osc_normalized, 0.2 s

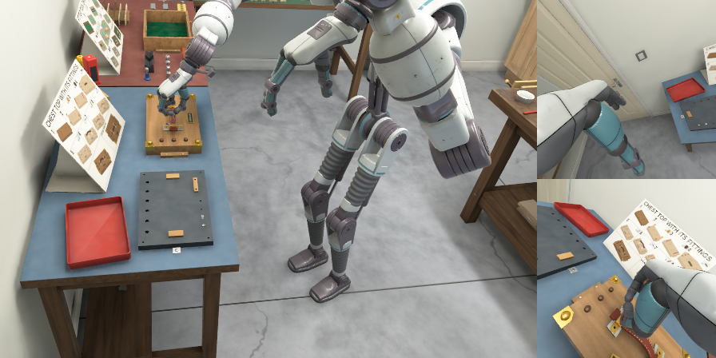R 629 -322 920, 0 0 -100, 100 1 0, 0, tips 24 46 133, 27 68 135, 9 56 79. L 646 427 1414, 0 0 -100, -100 0 0, 119, tips 21 14 152, 30 -130 154, 6 -130 154. Base. Camera 1180 1110 1906, -45 -63 -64, -86 51 10

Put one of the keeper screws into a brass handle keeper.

[-0.043, -0.238, 0.002, 0.000, 0.000, 0.000, 1.00, 0.000, 0.000, 0.000, 0.000, 0.000, 0.000, 0.000, 0.000, 0.000, 0.000, 0.000, 0.000, 0.000, 0.000, 0.000, -1.00, 0.000, 0.000, 0.000, 0.000, 0.000, 0.000, 0.000, 0.000, 0.000, 0.000, 0.000, 0.000]
